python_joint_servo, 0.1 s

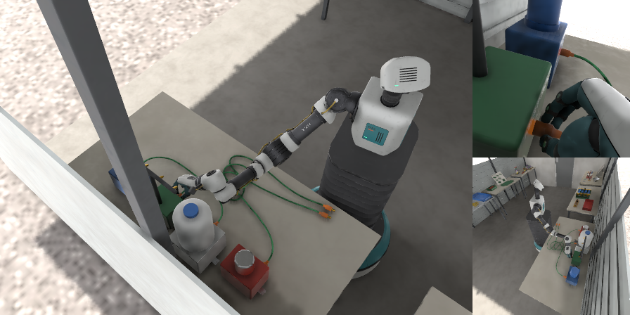R joints 47 28 51 -26 -70 101, 586 -629 58, 41 -25 -88, -25 -96 15, 11, tips 13 35 123, 23 62 125, 6 62 125, -10 43 56, -22 42 51. Torso joints 274. Base. Camera 1235 61 1608, -49 -30 -81, -50 87 -2
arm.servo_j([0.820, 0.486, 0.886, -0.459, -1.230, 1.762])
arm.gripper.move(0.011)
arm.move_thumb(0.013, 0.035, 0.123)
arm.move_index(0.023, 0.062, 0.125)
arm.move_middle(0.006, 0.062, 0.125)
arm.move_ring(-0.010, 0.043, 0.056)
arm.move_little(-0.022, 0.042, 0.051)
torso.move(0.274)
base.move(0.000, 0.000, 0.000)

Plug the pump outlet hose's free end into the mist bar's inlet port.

arm.servo_j([0.792, 0.496, 0.933, -0.431, -1.226, 1.755])
arm.gripper.move(0.000)
arm.move_thumb(0.018, 0.057, 0.114)
arm.move_index(0.022, 0.049, 0.121)
arm.move_middle(0.006, 0.048, 0.119)
arm.move_little(-0.021, 0.041, 0.051)
base.move(0.000, 0.000, 0.001)
